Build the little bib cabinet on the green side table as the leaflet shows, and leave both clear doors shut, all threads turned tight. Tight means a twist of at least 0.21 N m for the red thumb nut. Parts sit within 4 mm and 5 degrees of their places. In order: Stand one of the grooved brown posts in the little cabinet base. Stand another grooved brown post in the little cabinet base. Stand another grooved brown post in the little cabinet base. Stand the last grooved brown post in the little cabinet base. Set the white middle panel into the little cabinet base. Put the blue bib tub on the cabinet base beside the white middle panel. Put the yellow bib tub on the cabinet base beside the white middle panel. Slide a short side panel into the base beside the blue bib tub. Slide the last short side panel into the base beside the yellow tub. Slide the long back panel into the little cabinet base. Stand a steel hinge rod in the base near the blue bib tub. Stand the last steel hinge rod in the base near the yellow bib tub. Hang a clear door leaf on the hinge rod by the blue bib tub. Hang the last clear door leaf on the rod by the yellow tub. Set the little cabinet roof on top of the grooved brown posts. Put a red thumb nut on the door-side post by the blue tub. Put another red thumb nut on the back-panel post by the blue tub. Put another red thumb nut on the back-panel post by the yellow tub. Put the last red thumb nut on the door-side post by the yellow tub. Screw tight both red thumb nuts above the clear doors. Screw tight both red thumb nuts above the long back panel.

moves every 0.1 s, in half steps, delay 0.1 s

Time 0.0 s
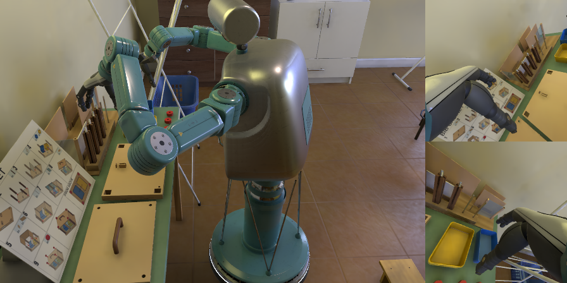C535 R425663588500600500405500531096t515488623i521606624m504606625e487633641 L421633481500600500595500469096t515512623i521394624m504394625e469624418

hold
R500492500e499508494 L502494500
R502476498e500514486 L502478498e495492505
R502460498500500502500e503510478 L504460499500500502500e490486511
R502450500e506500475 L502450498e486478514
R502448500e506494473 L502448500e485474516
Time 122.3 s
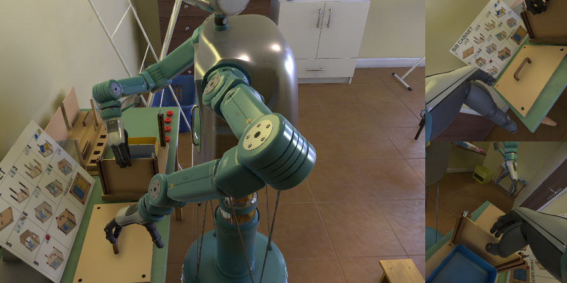C535 R434675476518598499509497400024t515527624i524567625m507566625e447646564 L457677397500600500598500480096t515512623i521394624m504394625e529584363

R474458538499514504500
R456476560497522504500
R443492580497530504500
R436502589499536506500
R433506593499536508500
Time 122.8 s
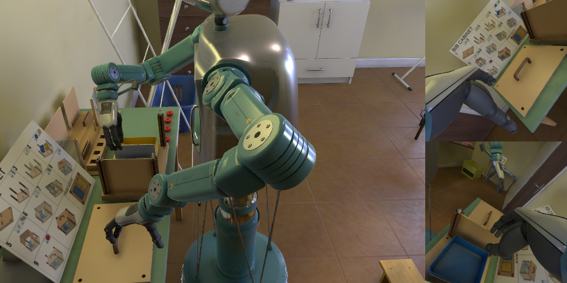C535 R425666488515599495493496400026t515526624i524568625m507567625e447643575 L457677397500600500598500480096t515512623i521394624m504394625e529584363

R433506593499536508500
R435506595499536506500
R435506593499536506500
R433506593499536508500
R433506593499536508500
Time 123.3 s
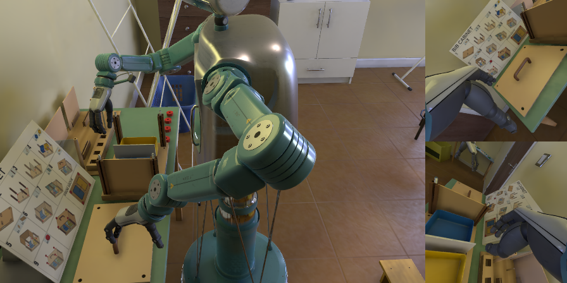C535 R407668513506599490461493408026t515526624i524568625m507567625e455641594 L457677397500600500598500480096t515512623i521394624m504394625e529584363

R433506593499536508500
R433506591499538508500
R433506591501538508500
R435506593501536508500
R435506593499536508500
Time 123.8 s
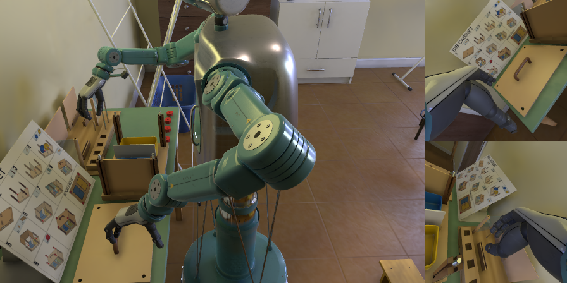C535 R387670540494599489431488429026t515526624i524568625m507567625e463638605 L457677397500600500598500480096t515512623i521394624m504394625e529584363

R433506591499536508500
R433506591499536508500
R433504591499536508500
R433504591499536508500
R433506591499538508500
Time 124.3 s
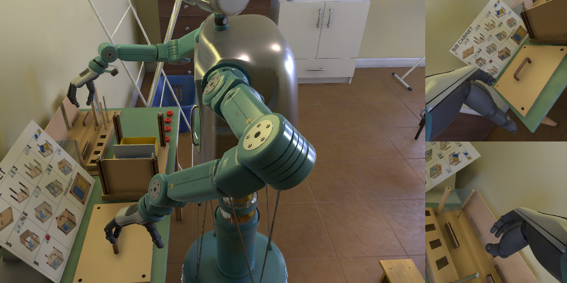C535 R371671562485598490414483453026t515526624i524568625m507567625e464637606 L457677397500600500598500480096t515512623i521394624m504394625e529584363

R433506591501538508500
R434506589501536508500
R436506585499534506500
R444508576499532506500
R459508552501522506500
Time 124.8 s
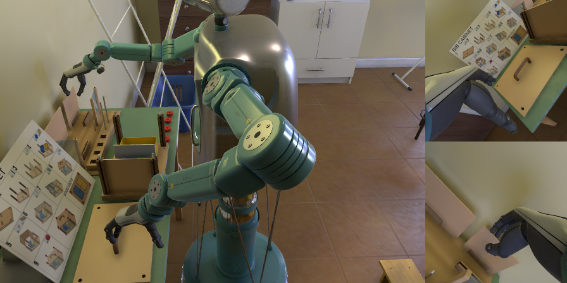C535 R353672586477597495404477484026t515526624i524568625m507567625e458636602 L457677397500600500598500480096t515512623i521394624m504394625e529584363

R475508529501514504500
R488504512
hold
R500500500
hold
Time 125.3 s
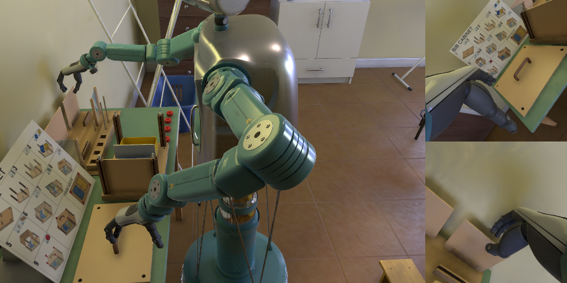C535 R347674594474597498404474495026t515526624i524568625m507567625e454635599 L457677397500600500598500480096t515512623i521394624m504394625e529584363

hold
hold
R496510499
R494522499
R492536499
R490542498t500502500i500497500m500497500
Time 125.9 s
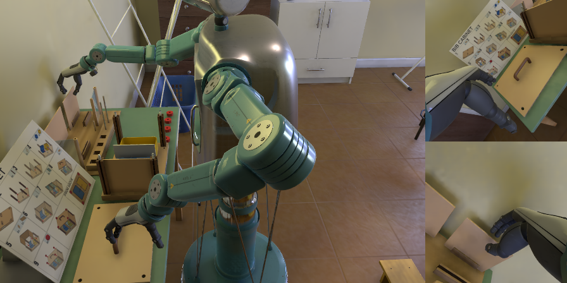C535 R346678594474597498404474495026t515526624i524568625m507567625e453635597 L457677397500600500598500480096t515512623i521394624m504394625e529584363

R490538498t500505500i500495500m500495500
R494528499i500495500m500495500
R496514501t500504500i500495500m500495500
Rt500504500i500495500m500495500
R500500500i500495500m500495500
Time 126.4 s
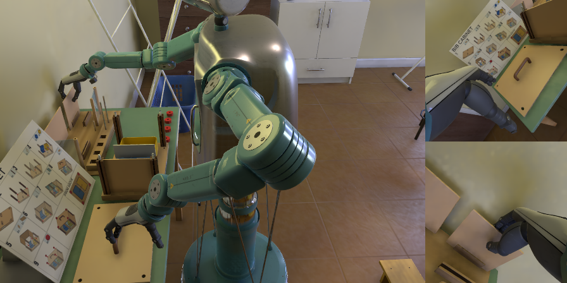C535 R344684594474597498404474495013t515532624i524561626m507560625e451636593 L457677397500600500598500480096t515512623i521394624m504394625e529584363

Rt500504500i500494500m500495500
Rt500504500i500494500m500495500
Rt500504500i500494500m500495500
Rt500504500i500495500m500495500
Rt500501499i500498499m500499499
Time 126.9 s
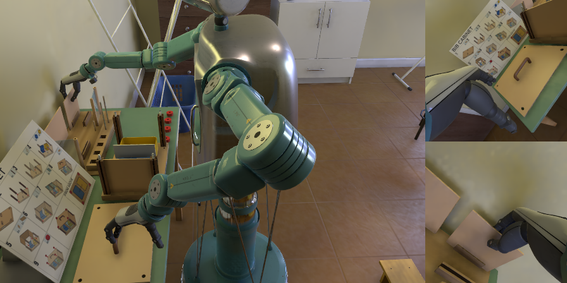C535 R345684594474597498404474495002t515536625i524553626m507553626e451636593 L457677397500600500598500480096t515512623i521394624m504394625e529584363

Rt501508497i499496498m499497498
Rt501516494i498493496m499493496
Rt502520492i497490496m499491495
hold
R500496500i497490496m499491495
R498482500
